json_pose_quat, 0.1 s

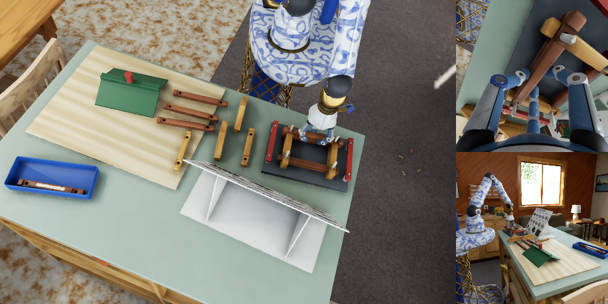R 446 78 63, -1 1 -100, 98 -19 -1, 31, tips 0 -12 148, 23 18 147, -23 18 148. Base. Camera 1100 -248 1022, -51 4 -86, -4 100 7
{"arm": {"position": [0.446, 0.078, 0.063], "rotation": [0.009, -0.771, -0.637, 0.001], "gripper": 0.031, "thumb": [0.000, -0.012, 0.148], "index": [0.023, 0.018, 0.147], "middle": [-0.023, 0.018, 0.148]}, "base": [0.000, 0.000, 0.000]}

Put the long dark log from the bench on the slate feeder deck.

{"arm": {"position": [0.448, 0.078, 0.061], "gripper": 0.029, "thumb": [0.000, -0.012, 0.147], "index": [0.024, 0.019, 0.147], "middle": [-0.024, 0.019, 0.148]}}
